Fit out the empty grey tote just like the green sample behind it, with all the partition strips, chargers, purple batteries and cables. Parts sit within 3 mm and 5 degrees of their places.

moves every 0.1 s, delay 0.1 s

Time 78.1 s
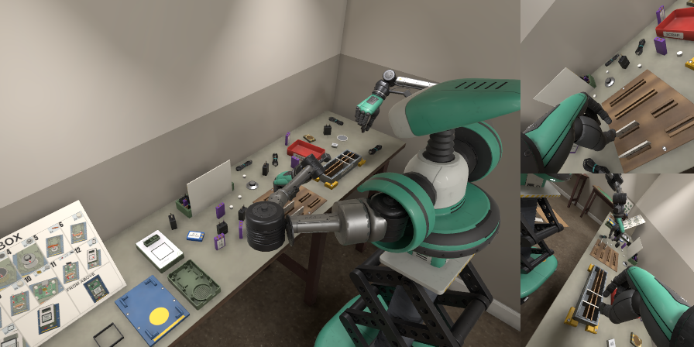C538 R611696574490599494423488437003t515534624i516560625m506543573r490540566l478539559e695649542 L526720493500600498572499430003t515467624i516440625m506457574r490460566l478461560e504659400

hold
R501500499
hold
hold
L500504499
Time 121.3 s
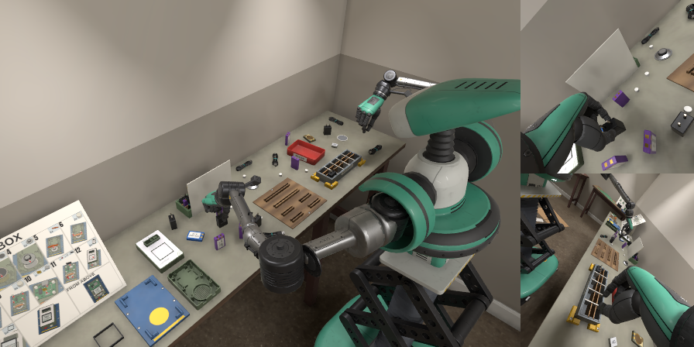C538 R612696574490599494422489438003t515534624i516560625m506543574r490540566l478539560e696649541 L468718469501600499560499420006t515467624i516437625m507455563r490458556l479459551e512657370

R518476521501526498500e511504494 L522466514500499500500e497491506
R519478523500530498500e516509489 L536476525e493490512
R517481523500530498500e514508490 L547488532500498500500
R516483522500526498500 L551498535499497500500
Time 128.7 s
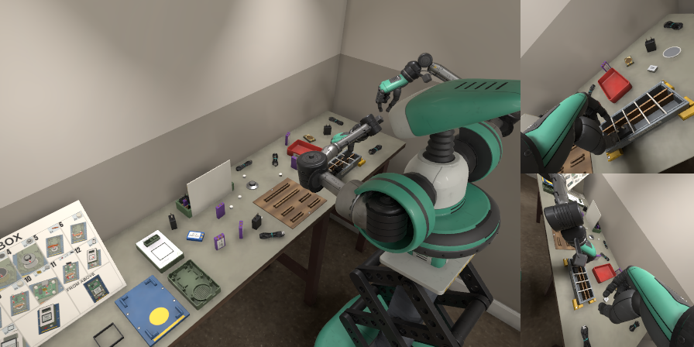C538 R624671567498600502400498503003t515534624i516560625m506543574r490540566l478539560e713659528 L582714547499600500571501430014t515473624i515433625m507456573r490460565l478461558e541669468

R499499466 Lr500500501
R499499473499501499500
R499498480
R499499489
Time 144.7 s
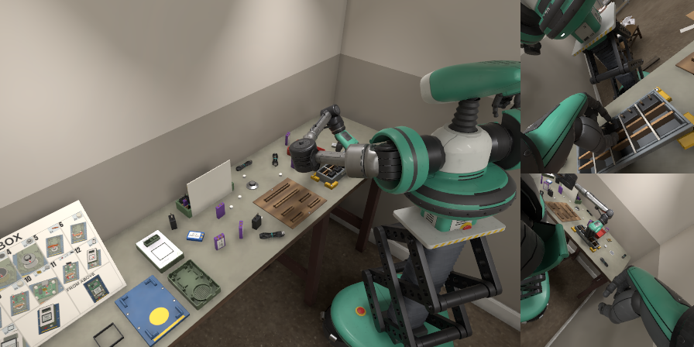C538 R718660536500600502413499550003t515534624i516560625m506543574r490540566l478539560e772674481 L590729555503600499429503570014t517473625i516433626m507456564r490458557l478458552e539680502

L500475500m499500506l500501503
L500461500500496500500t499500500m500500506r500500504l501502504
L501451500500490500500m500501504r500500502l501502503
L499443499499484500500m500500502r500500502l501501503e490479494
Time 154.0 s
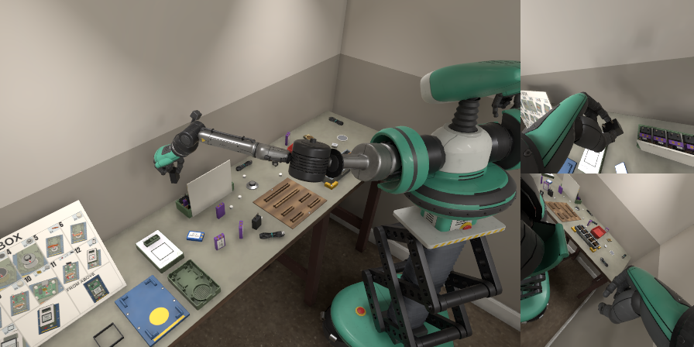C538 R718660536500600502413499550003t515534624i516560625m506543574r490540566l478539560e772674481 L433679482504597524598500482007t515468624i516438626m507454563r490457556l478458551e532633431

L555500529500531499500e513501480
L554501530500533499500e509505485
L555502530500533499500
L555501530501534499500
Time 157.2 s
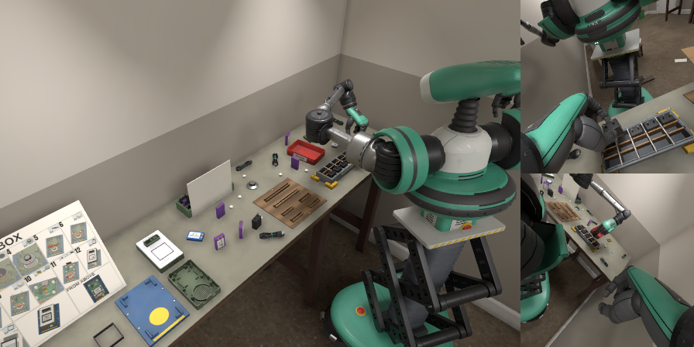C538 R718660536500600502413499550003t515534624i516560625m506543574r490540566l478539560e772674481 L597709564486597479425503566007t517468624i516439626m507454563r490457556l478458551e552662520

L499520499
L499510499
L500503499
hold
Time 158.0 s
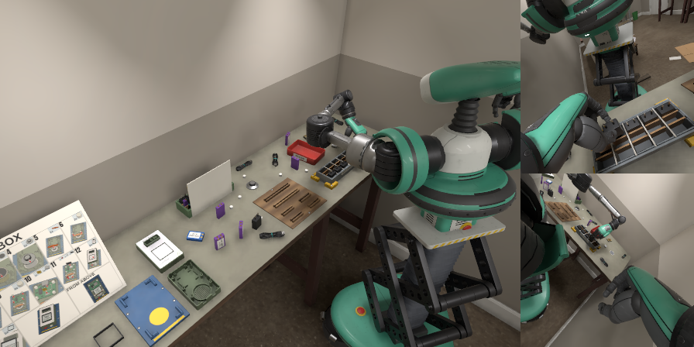C538 R718660536500600502413499550003t515534624i516560625m506543574r490540566l478539560e772674482 L597719564485597479428504569007t517468624i516439626m507454563r490457556l478458551e553666520

L500501499500501494500
L501501499501501494500
L500503500500500496500
L500504500500500498500
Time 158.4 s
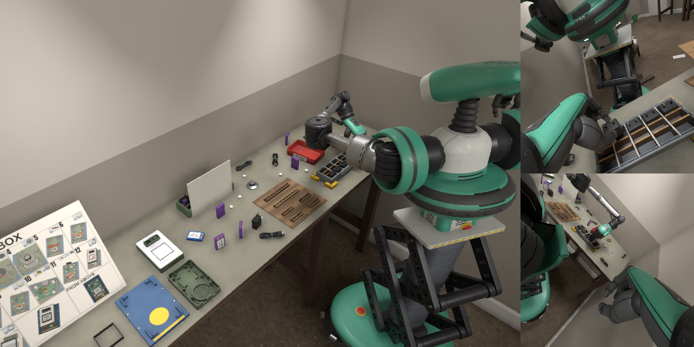C538 R718660536500600502413499550003t515534624i516560625m506543574r490540566l478539560e772674482 L597719564493598480429510570007t517468624i516439626m507454563r490457556l478458551e552668519

L501505500
L500504500
L500505500
L500506499
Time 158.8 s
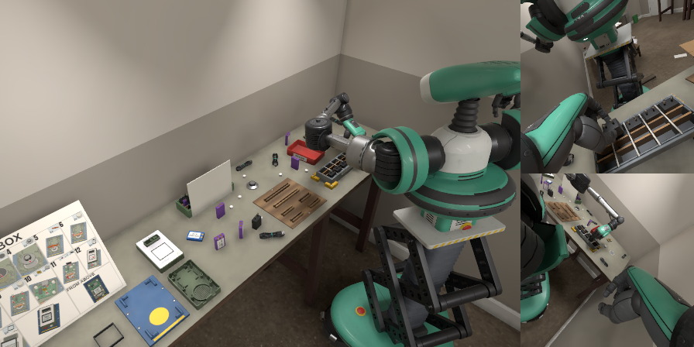C538 R718660536500600502413499550003t515534624i516560625m506543574r490540566l478539560e772674482 L597721564495598480430510570007t517468624i516439625m507454563r490457556l478458551e552669519

L500499500
L499499500t500484495i502517494
hold
hold
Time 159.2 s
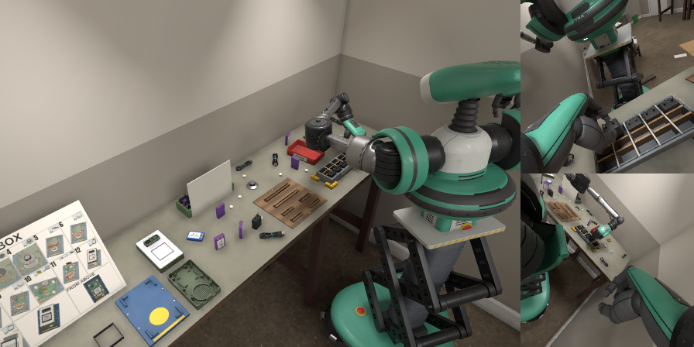C538 R718660536500600502413499550003t515534624i516560625m506543574r490540566l478539560e772674482 L597721564495598480430510570007t516468624i515439625m507454563r490457556l478458551e552669519

hold
hold
hold
L500496500
L500493500
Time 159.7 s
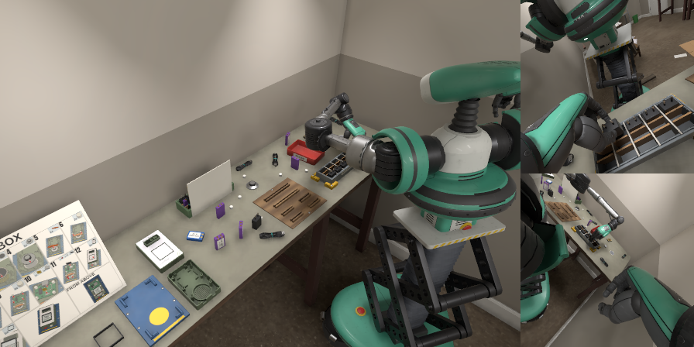C538 R718660536500600502413499550003t515534624i516560625m506543574r490540566l478539560e772674482 L597721564495598480429510570007t516468624i515439625m507454563r490457556l478458551e552669519

L500492500
L500494499
L500496499
hold
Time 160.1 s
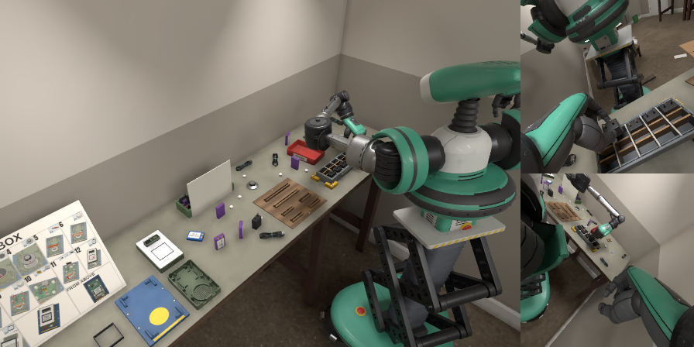C538 R718660536500600502413499550003t515534624i516560625m506543574r490540566l478539560e772674482 L597718564494598480429510570007t516469624i515439625m507454563r490457556l478458551e551668519

hold
hold
L500501500499500502500
L500504500499500506500
L500505500500499507500
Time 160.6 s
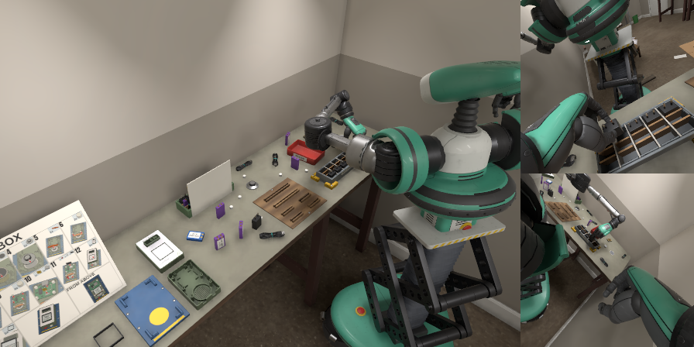C538 R718660536500600502413499550003t515534624i516560625m506543574r490540566l478539560e772674482 L597718564493598480429510570007t516469624i515439625m507454563r490457556l478458551e552668519

L500505500
L500504500500500502500
L500505500
L500505500500500500500
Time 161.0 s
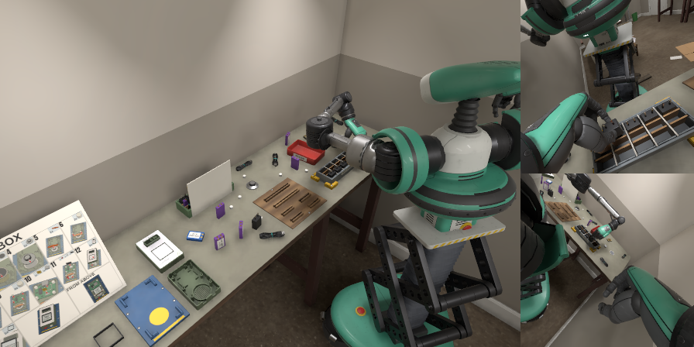C538 R718660536500600502413499550003t515534624i516560625m506543574r490540566l478539560e772674482 L597720564487597479428505570007t516469624i515439625m507454563r490457556l478458551e553668520

L500505499
L500505499
L500505500
L500505500
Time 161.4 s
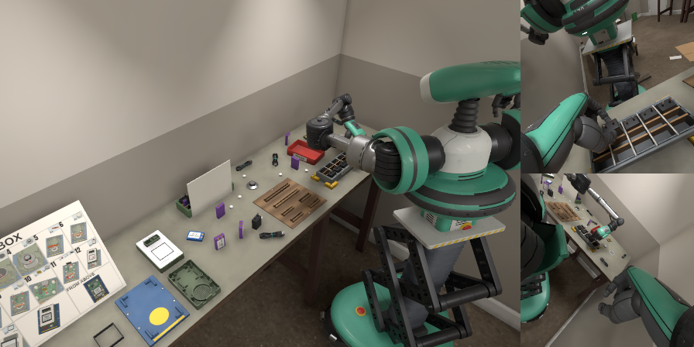C538 R718660536500600502413499550003t515534624i516560625m506543574r490540566l478539560e772674482 L597723563487597479428505570007t516469624i515439625m507454563r490457556l478458551e553669520

L501505500
L501505500
L500505500
L500505499
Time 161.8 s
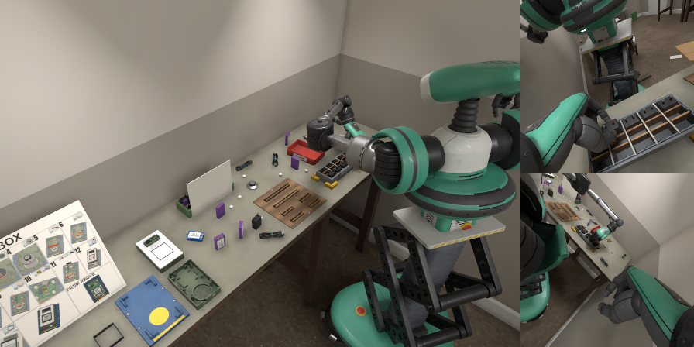C538 R718660536500600502413499550003t515534624i516560625m506543574r490540566l478539560e772674482 L597725564487597479428505570007t516469624i515439625m507454563r490457556l478458551e554671520

L500505499
L500505500
L500505500
L500505500
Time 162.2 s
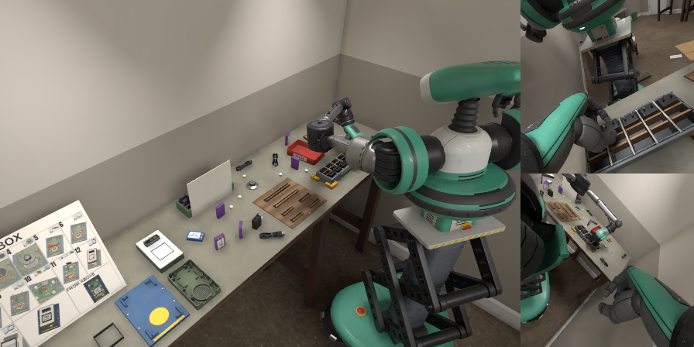C538 R718660536500600502413499550003t515534624i516560625m506543574r490540566l478539560e772674482 L597727563487597479428505570007t516469624i515439625m507454563r490457556l478458551e554672520

L500505500
L500504500
L500500500
hold
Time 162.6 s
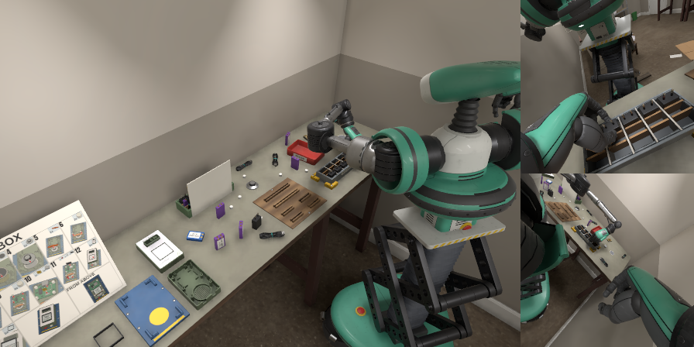C538 R718660536500600502413499550003t515534624i516560625m506543574r490540566l478539560e772674482 L597729563487597479428505570007t516469624i515439625m507454563r490457556l478458551e554672520

hold
hold
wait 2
Lt500487496i503514495
Lt500495499i501505499
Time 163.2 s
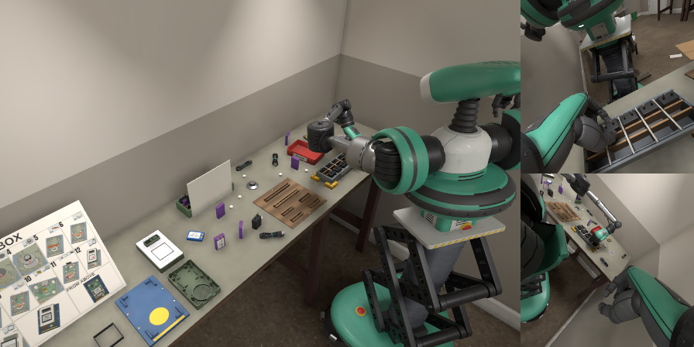C538 R718660536500600502413499550003t515534624i516560625m506543574r490540566l478539560e772674482 L597729563487597479428505570007t516468624i515439625m507454563r490457556l478458551e554672520

Lt500501500i500499500
Lt500501500i499499500
L500500499t500501500i499498500
Lt500501500i499497500
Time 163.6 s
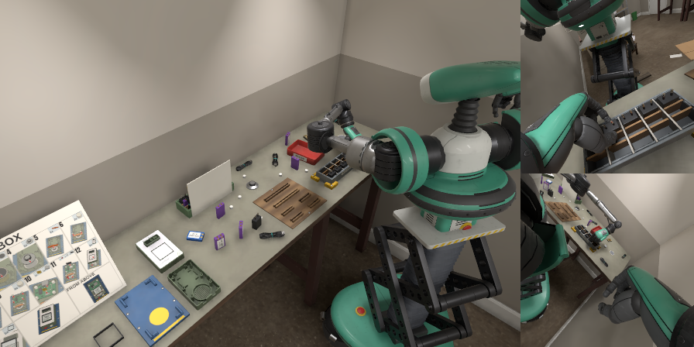C538 R718660536500600502413499550003t515534624i516560625m506543574r490540566l478539560e772674482 L597729563487597479428505570010t516471624i516438625m507454563r490457556l478458551e554672520

Lt500502500i499496500
hold
Li500495500
Lt500499500
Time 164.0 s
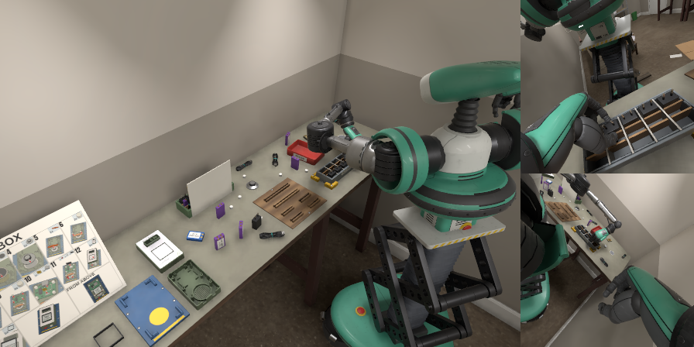C538 R718660536500600502413499550003t515534624i516560625m506543574r490540566l478539560e772674482 L597729563487597479428505570012t516473625i515437625m507454563r490457556l478458551e554672520

L500498500
L500489500i499498501
L499477499500499500500i499501501
L489471495501494500500i500501500m500501502r500501501l500501501
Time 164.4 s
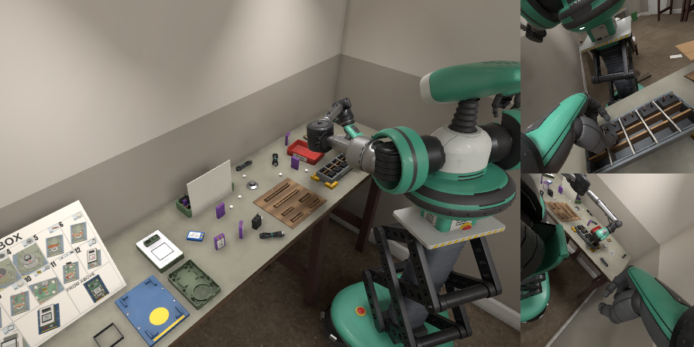C538 R718660536500600502413499550003t515534624i516560625m506543574r490540566l478539560e772674482 L597724563487597479428505569014t516472625i515432626m507454563r490457556l478458551e553671519

L477472490502488499500m500501505r501503503
L461482482503478498500t499501500m500502507r500502506l501502505e457492460
L449492476504470498500m500501504l501501503e450494442
L445498473504464498500m500502504r500500503e453495430
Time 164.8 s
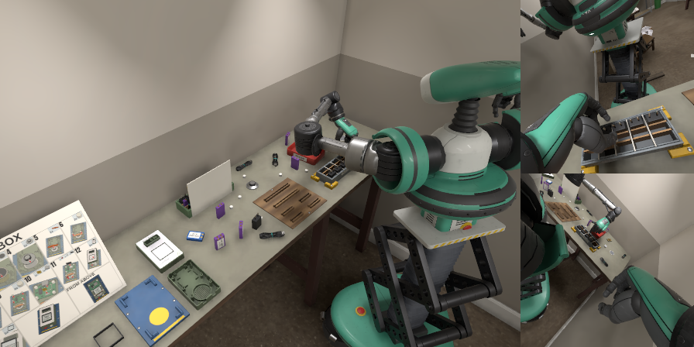C538 R718660537500600502413499550003t515534624i516560625m506543574r490540566l478539560e772674482 L585716558493598481414504550012t515472625i515433625m507456568r490460560l478460554e542668510

L447500473505462498500m500501504r500499504l500501504e462495425
L450500475506461499500e472492424
L453499476506460500500r500499503l500501504e481486422
L456499476505460501500m499499502r500500502
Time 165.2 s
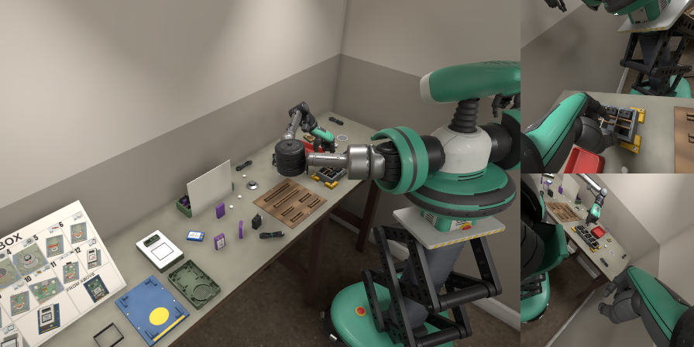C538 R718660536500600502413499550003t515534624i516560625m506543574r490540566l478539560e772674481 L563716547504599489400503496012t515473625i515433625m507458572r490459564l478461558e524665478

L458500475505460502500
L461500473505461503500r500501501
L463500471505461504500m500499501
L467500469504460504500i500501500
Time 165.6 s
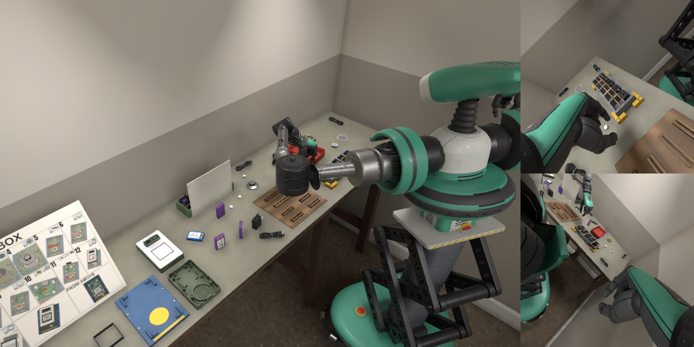C538 R718660536500600502413499550003t515534624i516560625m506543574r490540566l478539560e772674482 L546716537504600499420502440013t515473625i515433625m506457574r490460566l478461559e523658447

L469500467503460505500
L471500466502461506500
L473500465502461506500
L474500463501460506500e533468467
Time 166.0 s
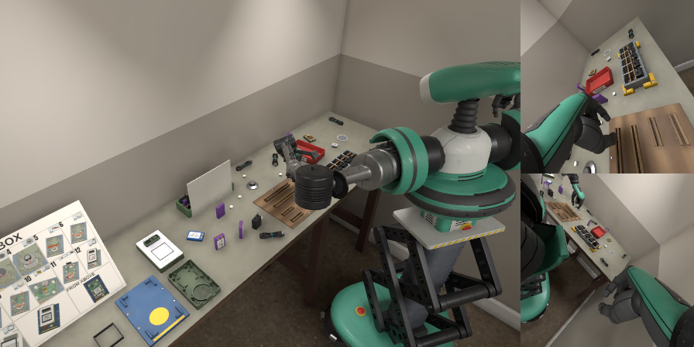C538 R718660536500600502413499550003t515534624i516560625m506543574r490540566l478539560e772674482 L532717523495600503467501405013t515473625i515434625m506456574r490460566l478461559e534647422

L473500462500460506500e531469475
L472500462499461506500e528478480
L471500461498461506500e524493481
L468500458497460505500e520503482
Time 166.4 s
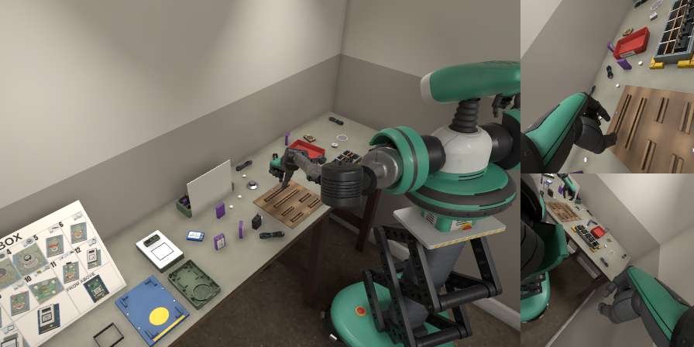C538 R718660536500600502413499550003t515534624i516560625m506543574r490540566l478539560e772674481 L520717506486599496525500403013t515473625i515434625m506456574r490460566l478461559e547635410

L466500456496461505500e515507486
L467501458496466504500
L469501461496471503500
L474503467496478502500
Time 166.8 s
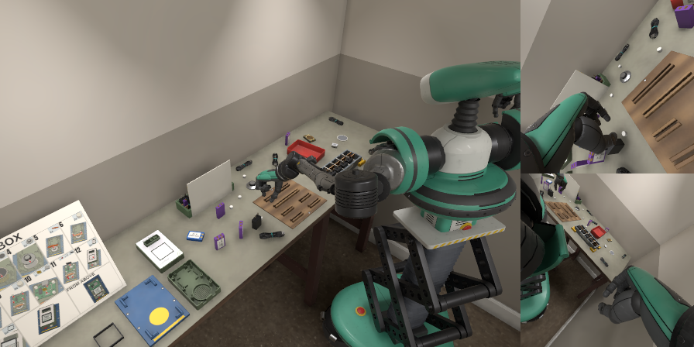C538 R718660536500600502413499550003t515534624i516560625m506543574r490540566l478539560e772674482 L506717488485598484571500429013t515473625i515434625m506456574r490460566l478461559e555636403

L479506473497484501500
L486511481498490501500
L493514490
L497510496
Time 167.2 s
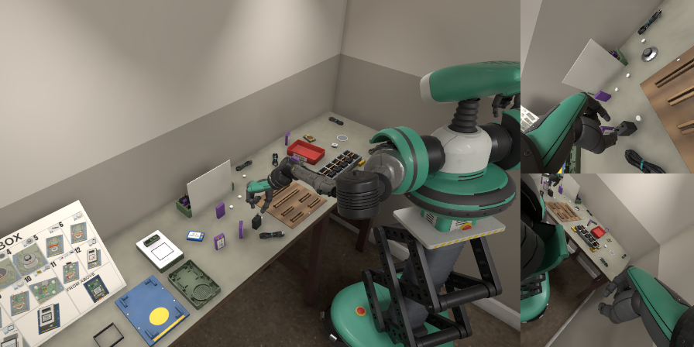C538 R718660536500600502413499550003t515534624i516560625m506543574r490540566l478539560e772674482 L498720477487597478584499445013t515473625i515434625m506456574r490460566l478461559e556636403

hold
hold
hold
L500503500t500503500i500497500
L500508501
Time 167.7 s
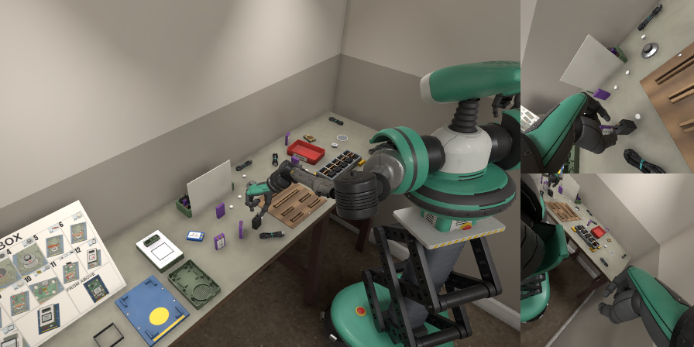C538 R718660536500600502413499550003t515534624i516560625m506543574r490540566l478539560e772674482 L498722477486597478584499445013t515473625i515433625m506456574r490460566l478461559e555637403

L500511501
L500513500
L500512500
L500511500499501500500e496507501
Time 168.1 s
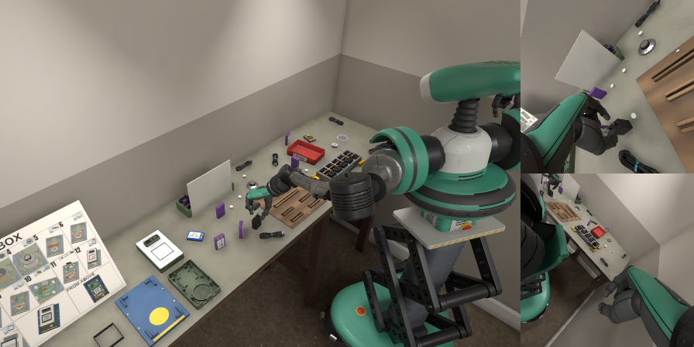C538 R718660536500600502413499550003t515534624i516560625m506543574r490540566l478539560e772674482 L498727477487597478584499445017t515476625i515431625m506456574r490460566l478461559e553638404

L500508500
L500506500
hold
hold
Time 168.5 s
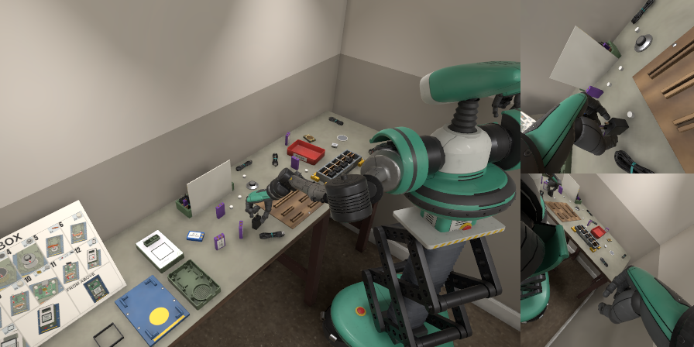C538 R718660536500600502413499550003t515534624i516560625m506543574r490540566l478539560e772674482 L498730477486596477583499445017t515476625i515431625m506456574r490460566l478461559e551641404

hold
Lt500494500i499505500
hold
Lt500494500i500505500
Lt500495500i500506500
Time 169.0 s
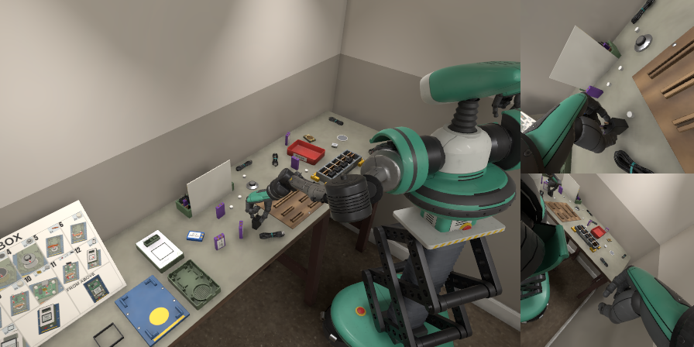C538 R718660536500600502413499550003t515534624i516560625m506543574r490540566l478539560e772674482 L498730477486596477583499445010t515471625i515435625m506456574r490460566l478461559e551641404

Lt500496500i501505500
Lt500499500i500502500
Lt501493498i501507498m500500499r500500499l501499499
Lt501486495i502513495m500500497r500500497l501499498
Lt502482494i503517494l501499497
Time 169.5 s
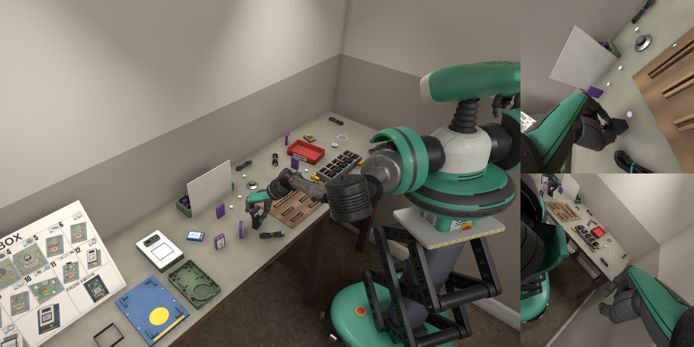C538 R718660536500600502413499550003t515534624i516560625m506543574r490540566l478539560e772674482 L498730477486596477583499445007t515469625i515437626m506456574r490460565l479461559e551641404

Lm500500497r500500497
L500497500t502482494i503517494m500500497r500500497l500500498
L500492500m500500497r500500497l500500498
L500488500m500500497r500500497l500500498
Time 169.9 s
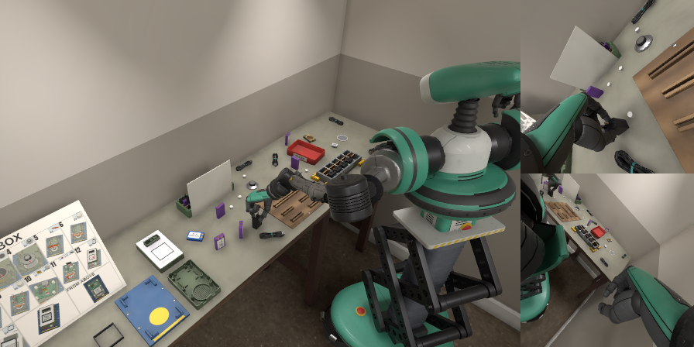C538 R718660536500600502413499550003t515534624i516560625m506543574r490540566l478539560e772674482 L498729477486596477583499445006t515468624i516438625m506456570r490460562l479460556e551641404

L501485500
L501484500m500500497r500499497l500499498
L500485500
L500488500
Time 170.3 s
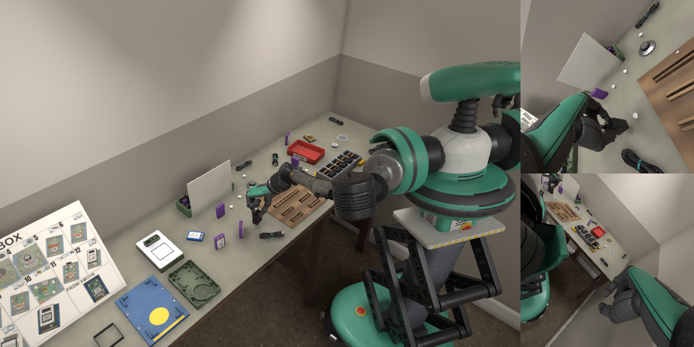C538 R718660536500600502413499550003t515534624i516560625m506543574r490540566l478539560e772674482 L498723477486596477583499445006t515468624i516438625m506456567r490460559l479460553e554638403

L500491500m500500497r500499498l500499498
L500494500
hold
Lm500499498r499499499
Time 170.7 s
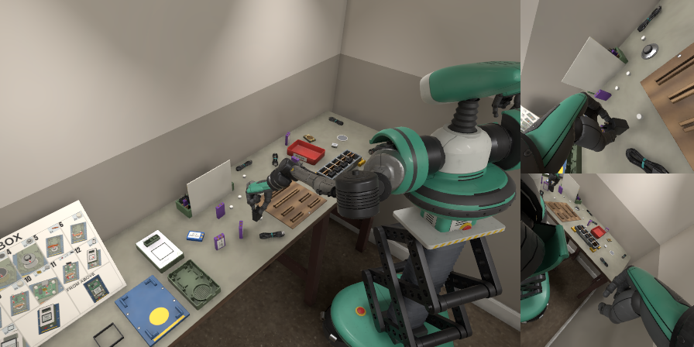C538 R718660536500600502413499550003t515534624i516560625m506543574r490540566l478539560e772674482 L498720477486596477583499445006t515468624i516438625m506456564r490459556l478458551e556636403

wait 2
L500487501500502500500
L502474503500506500500
L509468512500512500500e513491495
L517469523501518500500
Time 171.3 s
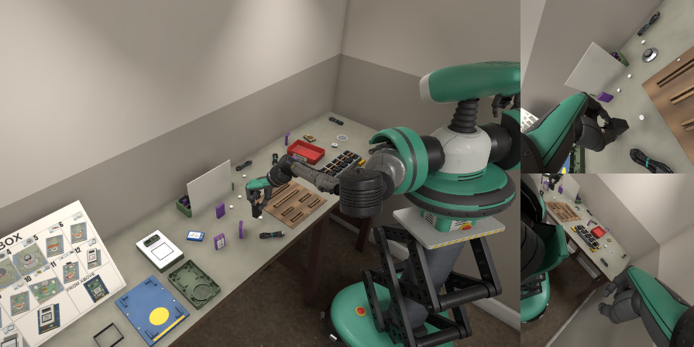C538 R718660536500600502413499550003t515534624i516560625m506543574r490540566l478539560e772674482 L498714477485596478581499441006t515468624i516438625m506455562r490458556l478458551e558634402

L526478535501525500500
L533488543500530500500
L537496547500534500500e485501508
L537499548500537500500e480505511
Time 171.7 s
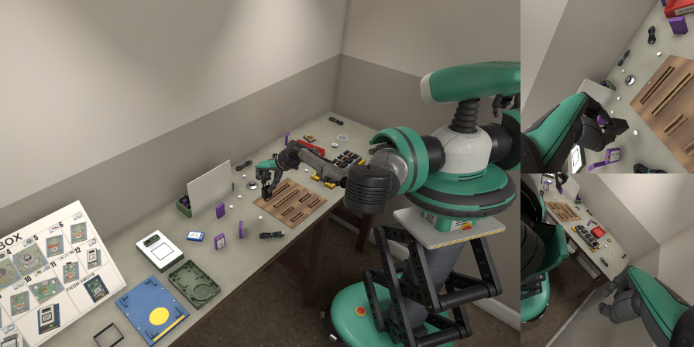C538 R718660536500600502413499550003t515534624i516560625m506543574r490540566l478539560e772674482 L511705494478596486551499414006t515468624i516438625m506455562r490458556l478458551e557632403

L536500547501539500500e476506515
L535500546501541499500e472510518
L534500544501541499500e468516521
L533501543501541500500t503483494r500499500e465523526
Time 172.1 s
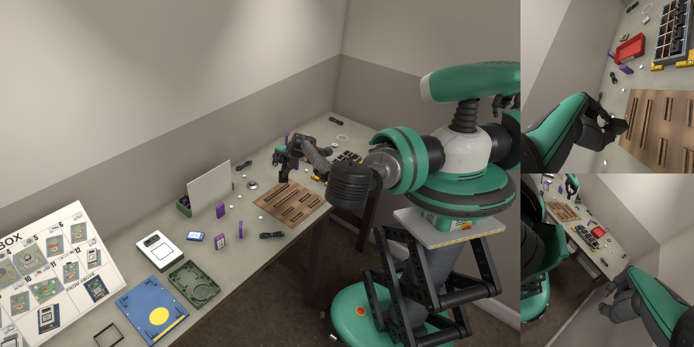C538 R718660536500600502413499550003t515534624i516560625m506543574r490540566l478539560e772674482 L524704512474596498502499400006t515468624i516438625m506455562r490458556l478458551e549634409

L532500542501541500500
L532500541501541499500
L534500539501541499500
L536500537501541500500
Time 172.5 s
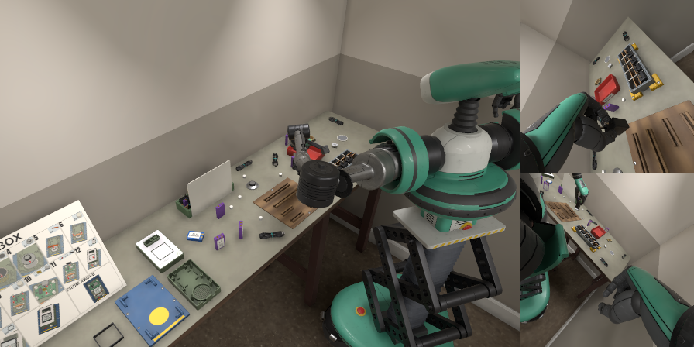C538 R718660536500600502413499550003t515534624i516560625m506543574r490540566l478539560e772674481 L539705530478597514444500417006t516468624i516438625m506455562r490457556l478458551e534644422

L540499533501541500500
L543499531501540500500
L545500529500540500500
L548500527500540500500
